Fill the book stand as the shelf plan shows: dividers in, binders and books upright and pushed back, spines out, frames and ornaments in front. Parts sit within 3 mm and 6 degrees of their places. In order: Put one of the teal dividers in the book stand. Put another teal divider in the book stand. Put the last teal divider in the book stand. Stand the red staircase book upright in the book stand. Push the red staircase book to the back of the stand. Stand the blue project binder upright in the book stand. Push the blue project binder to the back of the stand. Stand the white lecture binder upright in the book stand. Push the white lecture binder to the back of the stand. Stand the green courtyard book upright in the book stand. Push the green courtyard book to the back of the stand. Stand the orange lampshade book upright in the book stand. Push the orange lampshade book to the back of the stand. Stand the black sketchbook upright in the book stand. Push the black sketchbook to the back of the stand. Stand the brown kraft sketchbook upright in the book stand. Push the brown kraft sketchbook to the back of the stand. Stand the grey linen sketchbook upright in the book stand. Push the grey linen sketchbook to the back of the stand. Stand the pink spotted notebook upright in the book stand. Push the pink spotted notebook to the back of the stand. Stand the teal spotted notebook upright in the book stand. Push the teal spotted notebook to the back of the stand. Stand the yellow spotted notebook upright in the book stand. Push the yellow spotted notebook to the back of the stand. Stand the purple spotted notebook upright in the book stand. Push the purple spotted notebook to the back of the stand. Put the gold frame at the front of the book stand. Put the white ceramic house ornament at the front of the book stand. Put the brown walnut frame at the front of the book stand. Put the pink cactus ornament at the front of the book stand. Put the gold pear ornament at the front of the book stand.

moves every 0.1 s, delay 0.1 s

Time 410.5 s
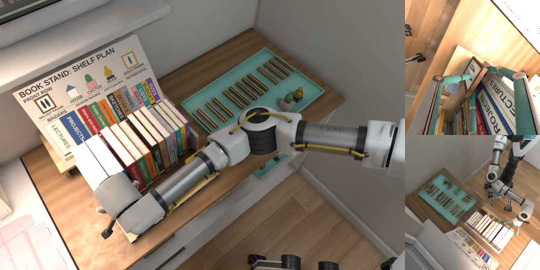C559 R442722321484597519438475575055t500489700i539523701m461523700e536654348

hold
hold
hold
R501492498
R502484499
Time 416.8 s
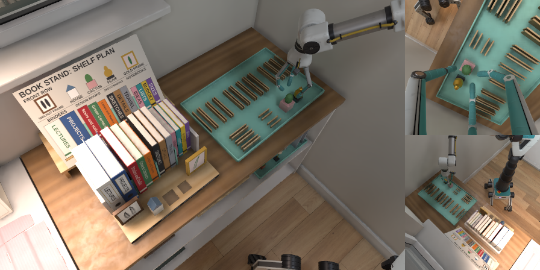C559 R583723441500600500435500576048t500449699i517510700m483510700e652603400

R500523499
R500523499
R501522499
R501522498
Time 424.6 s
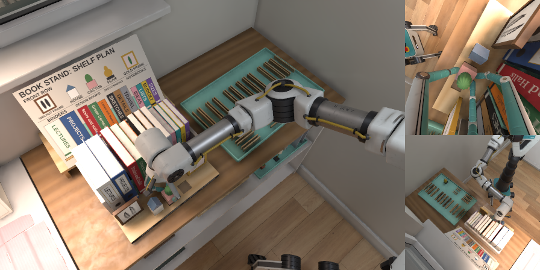C559 R469735342500600500435500576032t500457700i509507700m490507700e555658374

R501503499
R501504499
R501503499
R501502499
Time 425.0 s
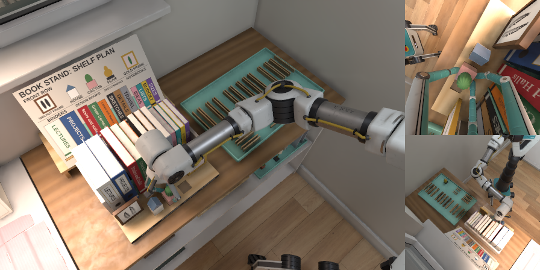C559 R469737342500600500435500576032t500457700i509507700m490507700e555659374

hold
hold
hold
hold
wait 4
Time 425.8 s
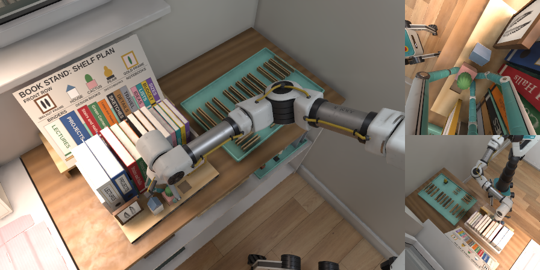C559 R469738342500600500435501576032t500457700i509507700m490507700e555659374

Rt500486500i508505500m492504500
Rt500484500i507504499m493504499
Rt500483500i507504499
R500499498t500497500i504502500m496503500
Rt500505500i501500501m499500501
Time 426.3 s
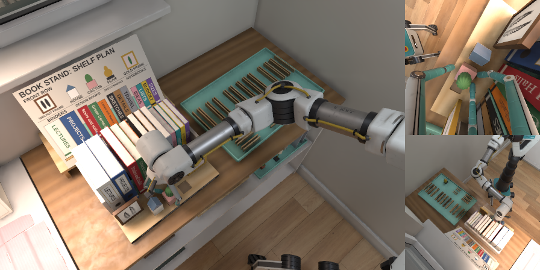C559 R469738342500600500435501576054t500440700i517511699m483510699e555659374

Rt500508499
R501499499m501499500
hold
Rt500501500
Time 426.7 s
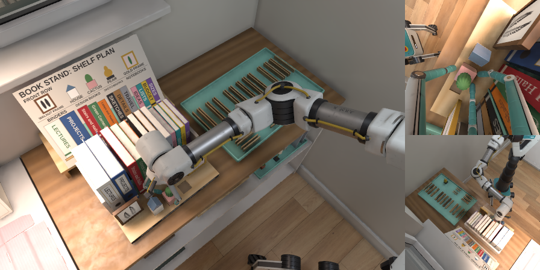C559 R469738342500600500435500576049t500448699i517511700m482510700e555659373

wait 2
R501491499t500505500i509505500m491505500
R502483499t500511500
R506470501500498500500t500512500
R513461504501496499500t500506500
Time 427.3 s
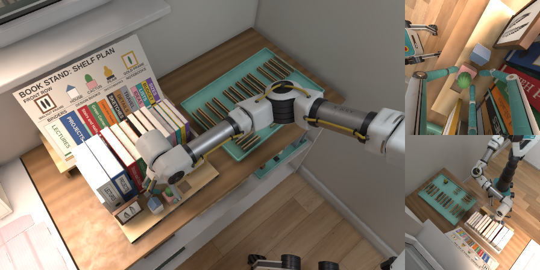C559 R469735342500600500435500576055t500457700i525515700m475514700e555657375

R525454510501492499500t500506499i490494497m510494497e514479524
R537454515501488498500t500518496i474485491m526485491
R546457521501485498500t500501500i503501500m497502500
R551461524501483498500t500500502
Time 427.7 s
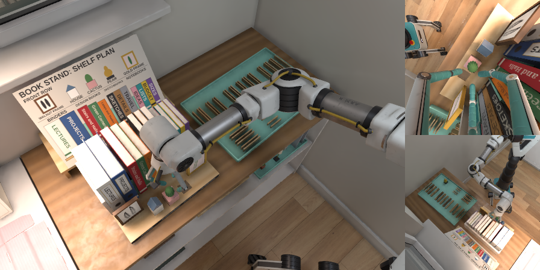C559 R478720346501600501427500569019t500473697i509505694m491505694e563650385

R553465526502482498500t500499502i515508504m486508504
R554469528502482498500t500503500i505503501m495503501
R555475530501482498500t500501500
R556479533501482498500
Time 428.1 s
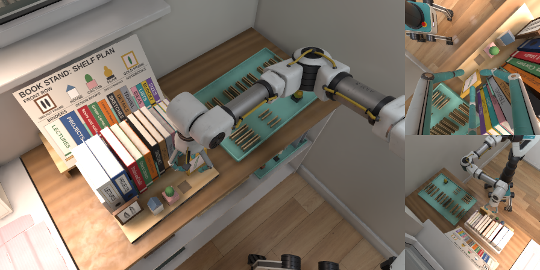C559 R493710354501600503416499554046t500470699i525514699m475514699e574645394

R556484535501482498500
R555489537501482499500
R554495539501482499500
R553500541500482499500
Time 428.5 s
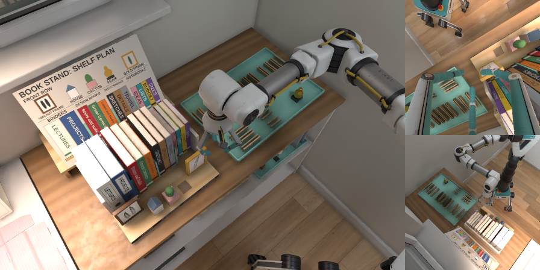C559 R515704369501600505405500532048t500470700i526515699m474515699e600637405

R552503543500482499500
R551507544500483499500
R550509545500484500500
R549511545500484500500
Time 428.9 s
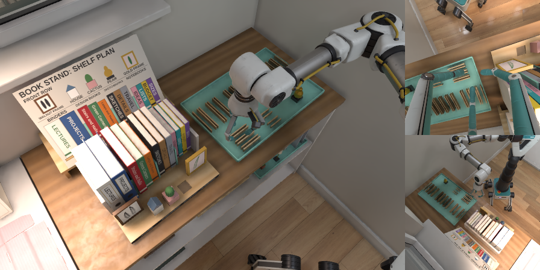C559 R530705382501600505401500514048t500470700i526515699m474515699e617629407

R548512546499484500500
R548513546499484500500
R547512547499484500500e546471489
R547511546499484500500e541474488
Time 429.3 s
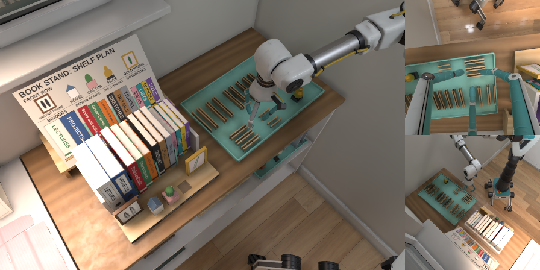C559 R547710398500600504400500494048t500470700i526515699m474515699e636618406

R548510546499483500500e537478487
R548509546500483500500
R550508546500483500500
R550506546500483499500
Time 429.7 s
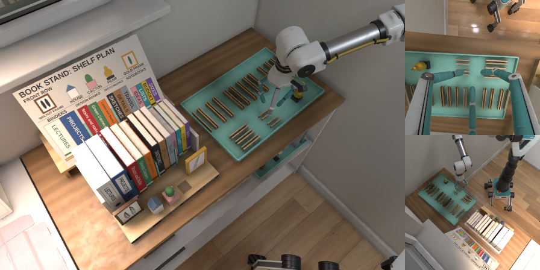C559 R563714415499600502403500475048t500470700i526515699m474515699e650609402

R550504546499482499500
R550504545499482499500
R550504544499482499500e515493492
R548504542500483500500e513498494
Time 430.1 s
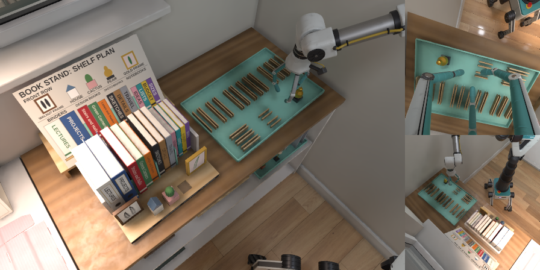C559 R580717431499600501411500455048t500470700i526515699m474515699e657603398

R541505536500485500500
R534506529500488499500
R524507519500492499500
R515507512500495499500
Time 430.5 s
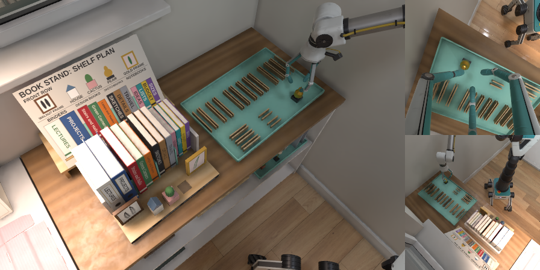C559 R595719445499600500420499439048t500470700i526515699m474515699e661602396

R509507506500497500500
R505506503500498500500
hold
hold
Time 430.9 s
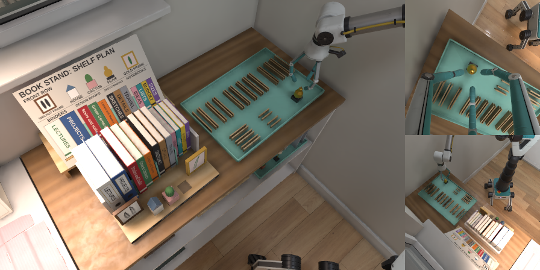C559 R599722449500600499424499436048t500470700i526515699m474515699e661603396

hold
hold
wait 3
R501503498501499500500
R501509498
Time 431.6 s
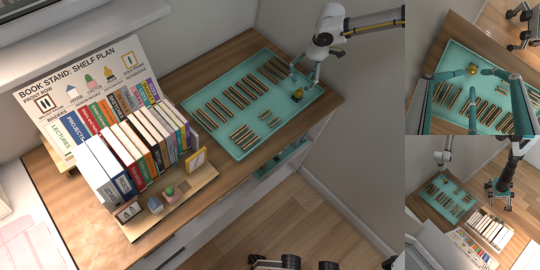C559 R599722449500600500424500435048t500470700i526515699m474515699e661603396

R501515498
R500518499
R501520499
R500521499
